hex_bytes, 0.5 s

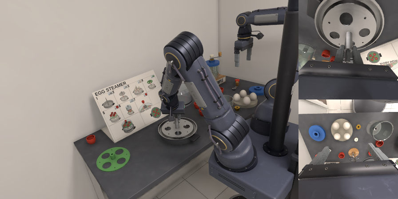R 469 406 1134, 0 100 0, -78 0 -63, 110. L 51 583 922, 12 88 45, -97 0 26, 22. Camera 688, -7 44 89, 99 15 0

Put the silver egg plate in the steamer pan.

80080080080080080000080A802811800800800AC7
